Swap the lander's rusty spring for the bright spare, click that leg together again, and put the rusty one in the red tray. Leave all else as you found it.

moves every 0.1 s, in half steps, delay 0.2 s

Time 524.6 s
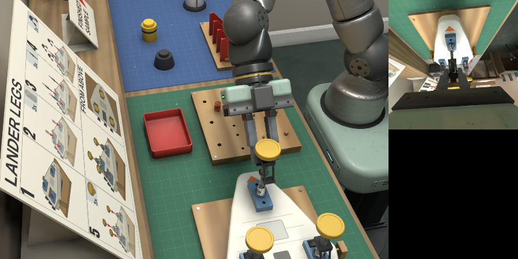C547 R529661377516571431598500522021e554597499

R500534500
R500534500
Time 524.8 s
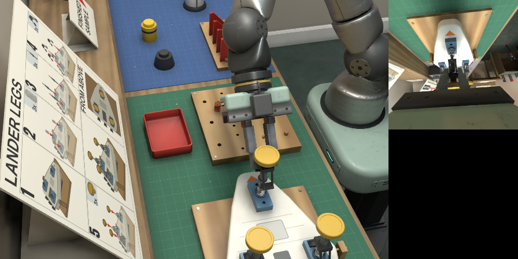C547 R529664377516571431598499522021e552599499

R498534501
R498528501
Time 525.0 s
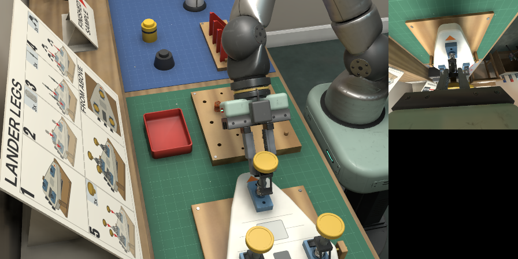C547 R529668377516571431598499522021e550600499

R500524500
R500520500501500502500
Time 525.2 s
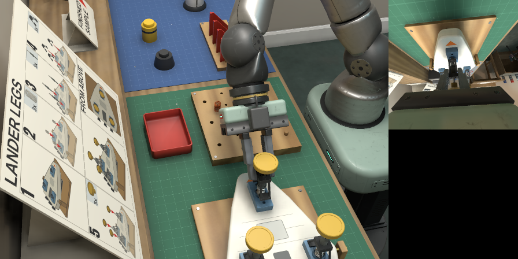C547 R528671377516570431598500522021e549601499

R500516500
R498516501
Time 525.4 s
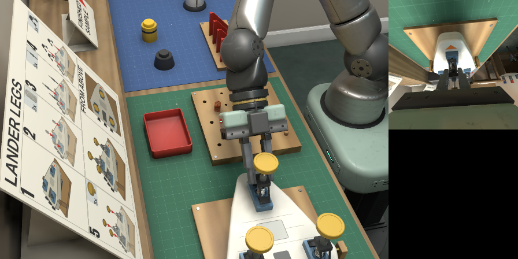C547 R529673377515571431598500522021e548601498

R498520501504500500500
R498522501
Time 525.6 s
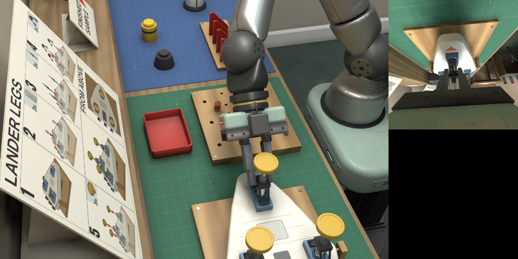C547 R529673377515570430598500522021e547602499

hold
R498514501
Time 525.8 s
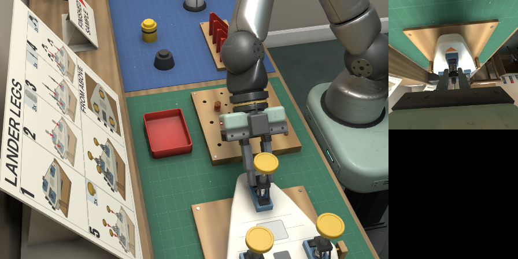C547 R529674378515570431598500522021e547601498

R498510501503502501500
R498504501
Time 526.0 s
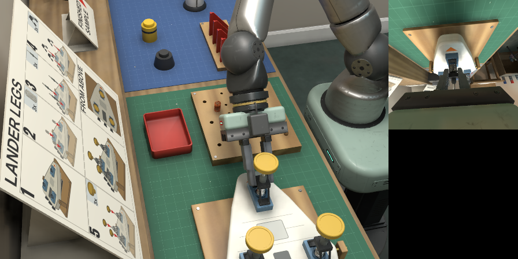C547 R529674378515570431598500522021e547601499

R498500501
R498498501
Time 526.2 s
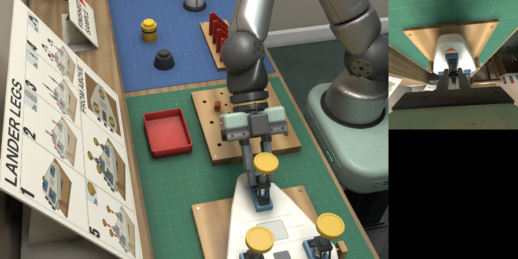C547 R529674378515570431598500522021e548601499

hold
R498498501500500500500
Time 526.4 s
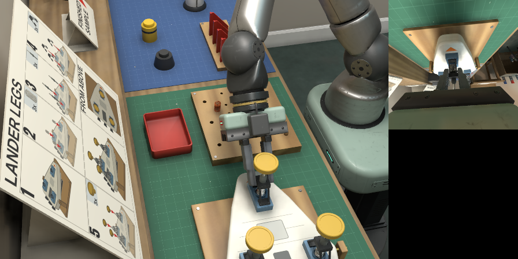C547 R529674378515571431598500522021e548601498

hold
hold
R500500500
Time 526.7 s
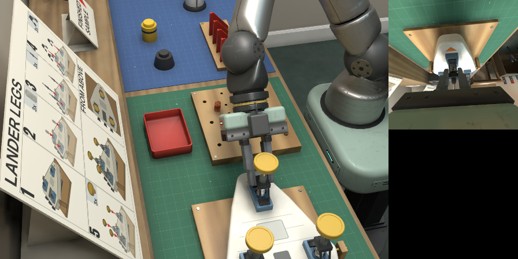C547 R529674378515571431598500522021e548601498

hold
hold
hold
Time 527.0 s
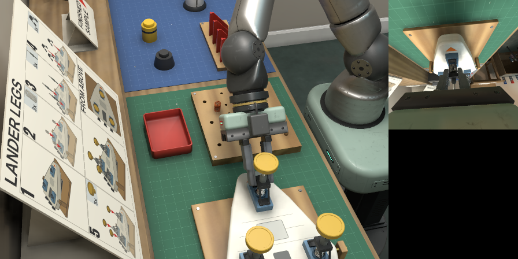C547 R529674378515571431598500522021e548601498

R500500500500500500519
hold
hold
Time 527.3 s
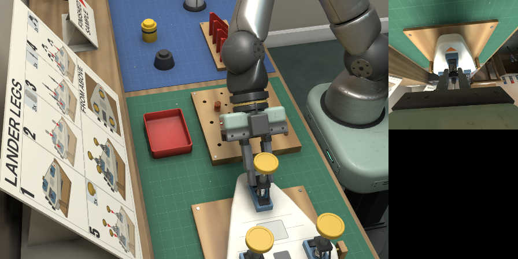C547 R529674378515571431598500522024e548601498

hold
hold
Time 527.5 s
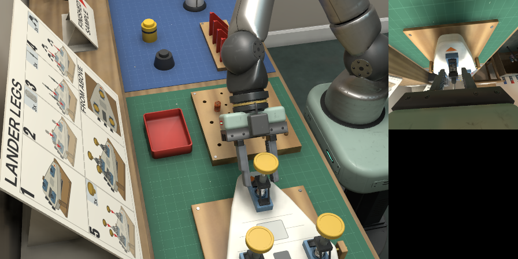C547 R529673378515571431598500522040e548601498

R498492508
R494480520
R489466542500504500500
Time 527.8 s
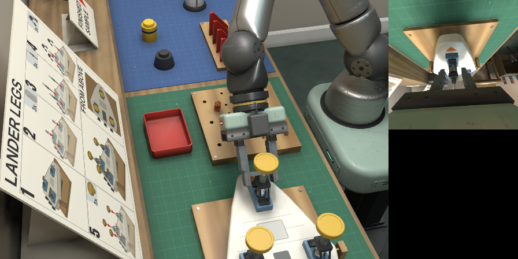C547 R529673378515571431598500522040e548601499

R486462563500508500500
R484478583502514499500
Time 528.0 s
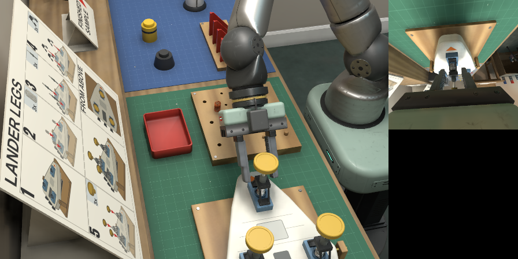C547 R528670381515571431598500521040e552600503

R483506596502522499500
R484522602503528501500
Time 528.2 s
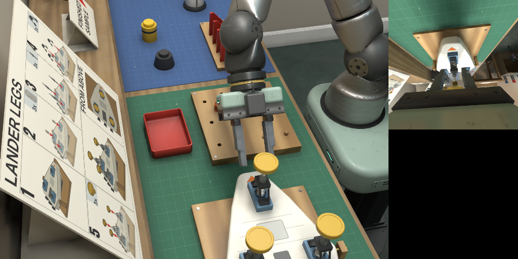C547 R526666389512571430599500517040e558599510

R483526603503532501500
R482528602503532501500
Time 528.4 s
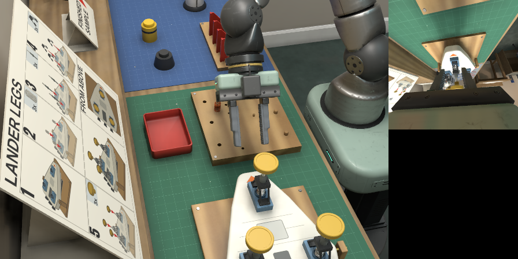C547 R524668400505571430600500507040e566599518

R483528603502530499500
R483528603503530498500
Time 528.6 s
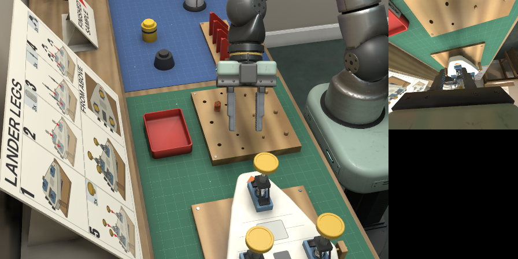C547 R522672415494572431600500492040e576599524

R483528603504530500500
R483528601503532501500
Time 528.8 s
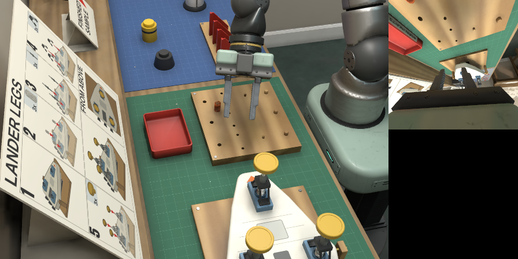C547 R520674423488572432599500483040e584600529

R483528601502532499500e572502513
R485526585503526498500e556500502
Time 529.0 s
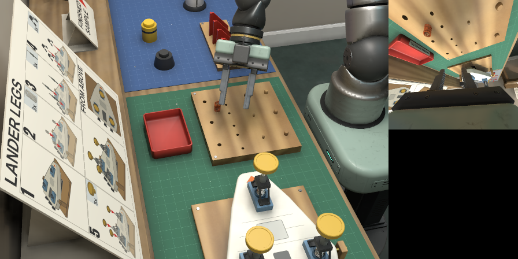C547 R518677435480573435596500471040e593601532

R487522565503520498500e535498499
R488522534502512499500e510496496
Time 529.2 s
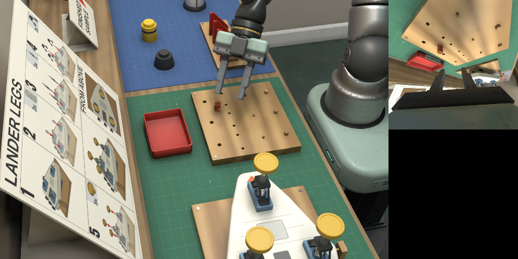C547 R517680446473573438592500460040e600601533

R490522506
R492516495
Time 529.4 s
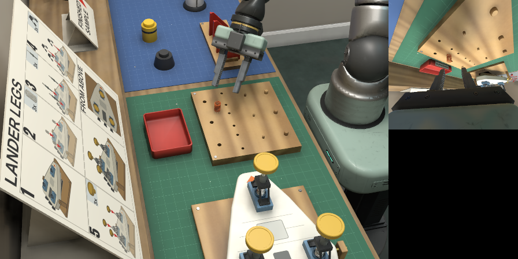C547 R515682452469574440589500454040e601601533

hold
hold
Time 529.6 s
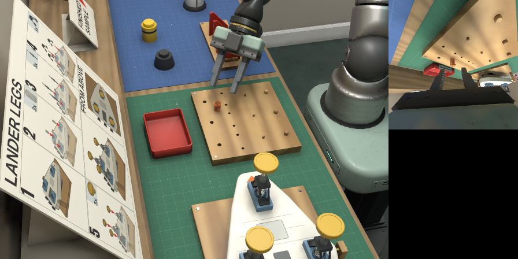C547 R514685452469574440589500454040e599601532

R497506495500502500492
R494514487
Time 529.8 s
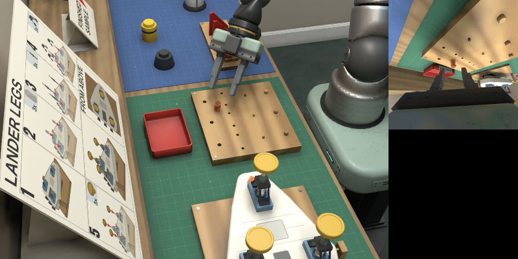C547 R514685452469574441589500454040e599601532

R491522482
R489526479
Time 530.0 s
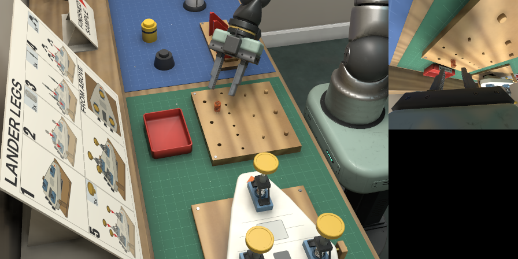C547 R514686451469574441588500453032e597600532

R491522482
R494516487
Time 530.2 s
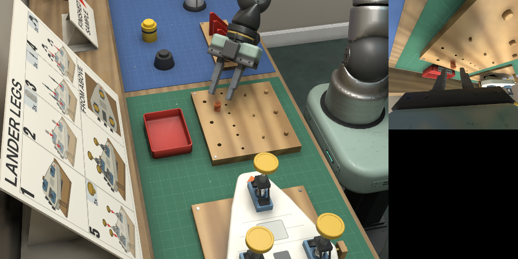C547 R513689449469574441588500453032e592600531

hold
R499502498
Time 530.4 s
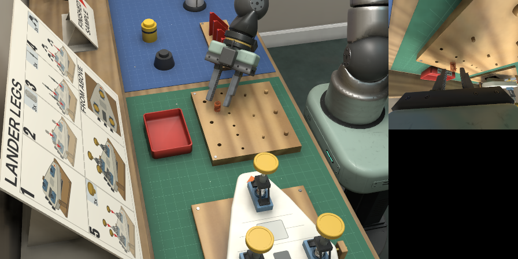C547 R512691447469574441588500453032e589600530

hold
R500500500500500500468
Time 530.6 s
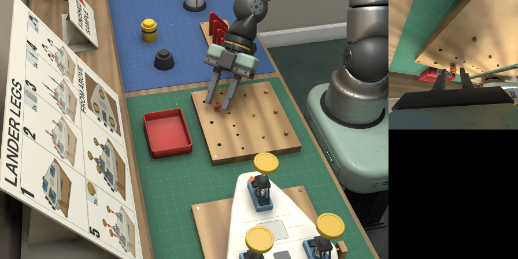C547 R511692446469574441588500453032e589600530

hold
R500500500
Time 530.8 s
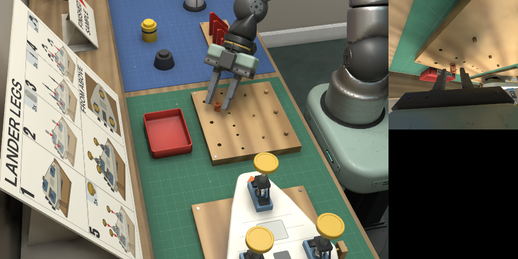C547 R511692446469574441588500453031e589600530

hold
hold
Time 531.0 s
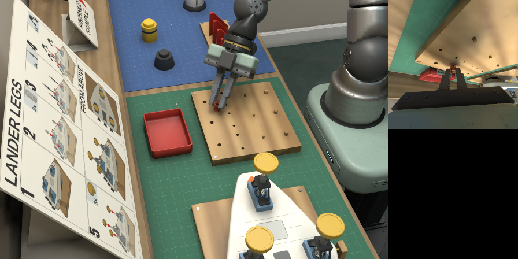C547 R511692446469574441588500453013e589600530

hold
R500486500
R496470498
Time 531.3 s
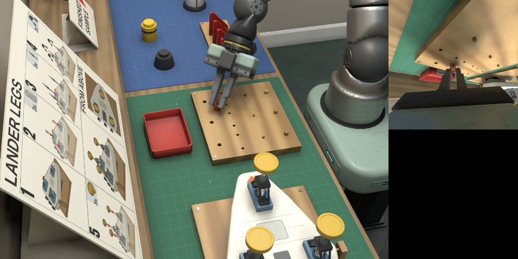C547 R511692446469574441588500453013e589600530

R482456490500502500500
R464448480500506500500
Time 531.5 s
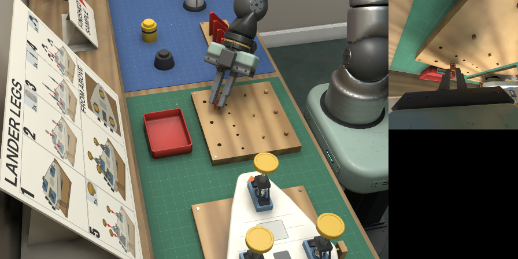C547 R511687446468574441588500453013e591599529

R443460465500510500500
R421476453500514500500
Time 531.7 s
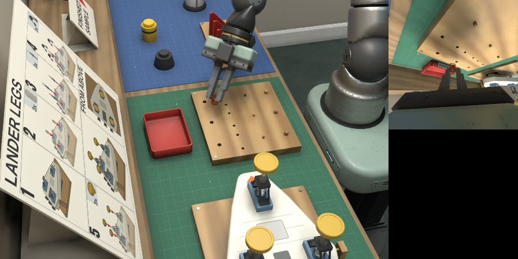C547 R507683444467574442587500451013e591597526

R410488448500516500500
R414498450501516502500
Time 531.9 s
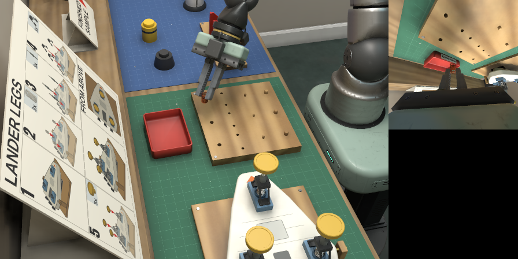C547 R498680439465575443585499447013e584594519

R429516460499512503500
R449534471498508501500
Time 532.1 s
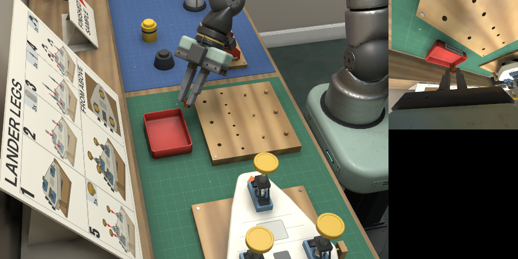C547 R489679433462575446581500442013e576592511

R473538487500506500500
R491534496
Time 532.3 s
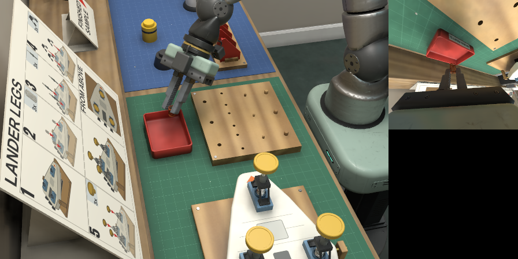C547 R483683430460574446580499440013e569593508

R500520500
hold
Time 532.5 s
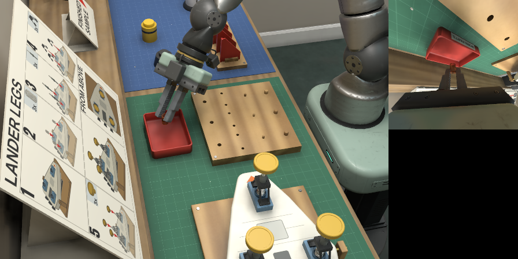C547 R482687429459574447579500439013e566594507

hold
hold
